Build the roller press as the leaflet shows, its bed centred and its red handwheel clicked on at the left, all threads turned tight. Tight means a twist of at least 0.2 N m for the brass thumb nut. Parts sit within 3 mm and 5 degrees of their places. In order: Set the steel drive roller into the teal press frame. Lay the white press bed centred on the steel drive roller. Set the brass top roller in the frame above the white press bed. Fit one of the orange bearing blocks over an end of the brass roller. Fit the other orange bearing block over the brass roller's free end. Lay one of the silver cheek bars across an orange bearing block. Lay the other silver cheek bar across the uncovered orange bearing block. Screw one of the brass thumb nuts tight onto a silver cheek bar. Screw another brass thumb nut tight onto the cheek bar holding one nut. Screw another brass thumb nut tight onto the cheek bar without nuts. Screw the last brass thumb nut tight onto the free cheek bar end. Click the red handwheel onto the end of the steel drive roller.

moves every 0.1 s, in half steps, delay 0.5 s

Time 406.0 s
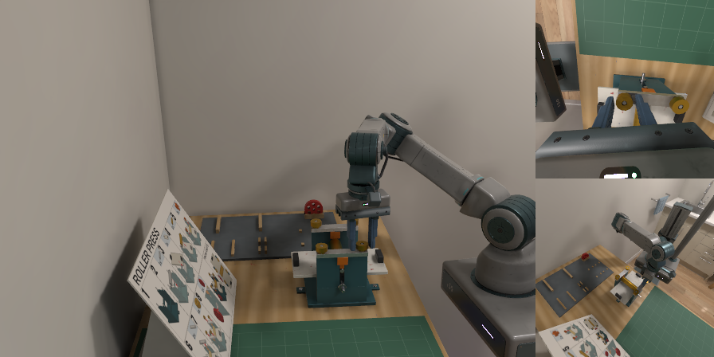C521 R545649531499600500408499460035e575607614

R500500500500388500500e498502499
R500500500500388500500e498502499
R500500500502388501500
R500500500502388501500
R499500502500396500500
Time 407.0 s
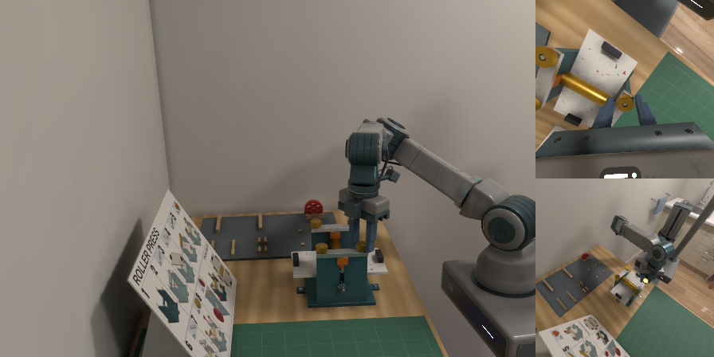C521 R545650531500600500578500437035e570614613

hold
hold
hold
hold
hold
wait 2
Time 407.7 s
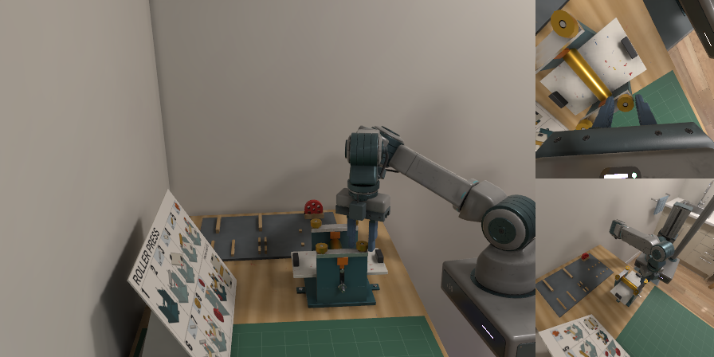C521 R545650531500600500589500454035e570615613

R499500502500546500500
R499500502500590500500
R499500502500610500500e531446501
R499500502500612500500
R499500502500614500500
R499500502500614500500
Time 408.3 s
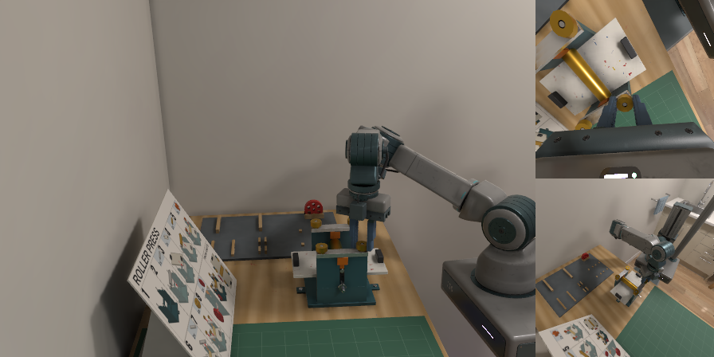C521 R545650531500600500587500451026e570615613

R499500502500612500500
R499500502500612500500e540444485
R499500502500614500500
R499500502500614500500
R499500502500612500500
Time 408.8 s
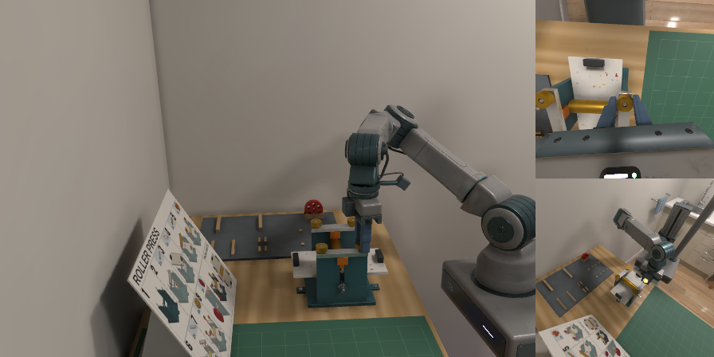C521 R545650531500600500506500400026e578601613

R499500502500612500500
R499502502500614500500
R501502503501614498500
R501502503503612499500
R501502503503612499500
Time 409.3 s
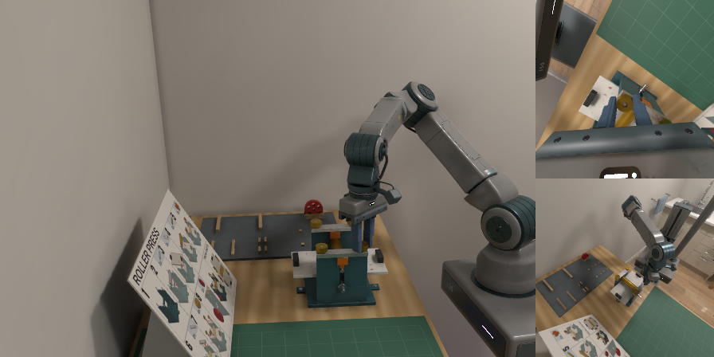C521 R545650531500600500413500451026e591583607

R501502503501614498500e539460450
R501502503500614500500e520478472
R502502501502612501500e508492490
R502502501501612498500e502498496
R502502501501612498500e502500496
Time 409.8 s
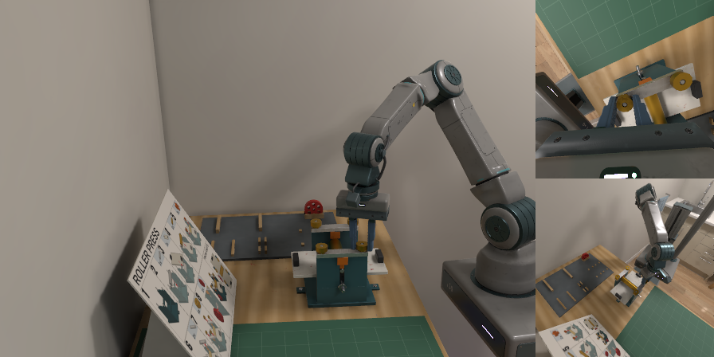C521 R544649531500600500408500539026e601571597

R502502501501612498500e501498498
R502502501500612500500e501498498
R503502499500612500500e501498498
R503502499501612498500e499500497
R503502499501604498500e499500497
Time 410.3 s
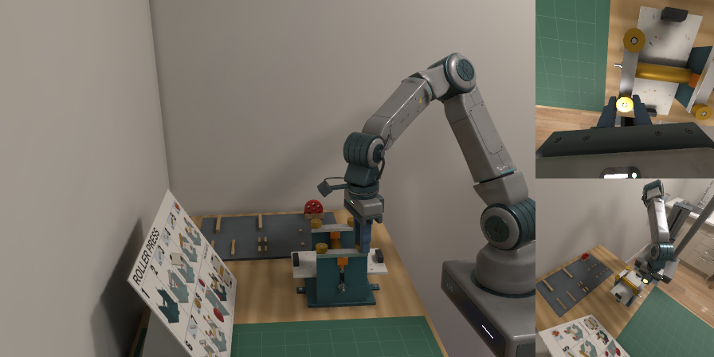C521 R544649531500600500486500599026e606565590

R503502499501574498500e496502503
R503502499501544498500
R503502499501528498500e501498494
R501502498500524500500e496504503
R501502498500522500500e492508511
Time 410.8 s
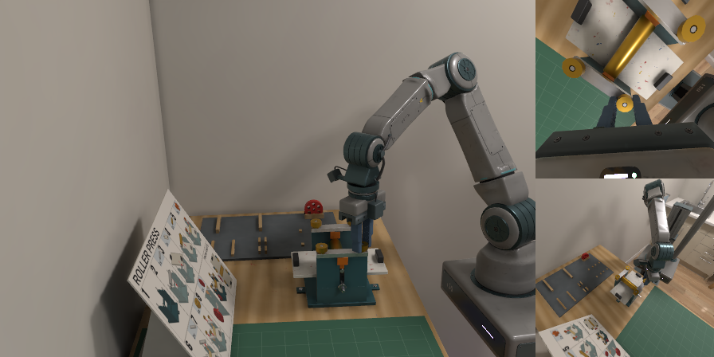C521 R544650531499600500582501557026e606565590

R501502498500522500500
R501502498500524500500
R501502498500524500500
hold
R501502498498506499500
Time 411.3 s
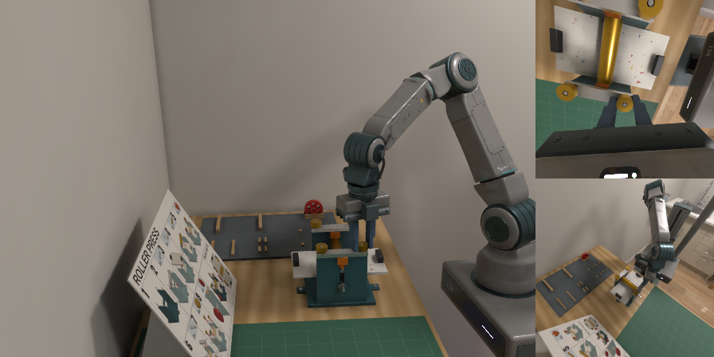C521 R544650531499600500595501531026e606565589

hold
hold
R500500500500500500500
hold
hold
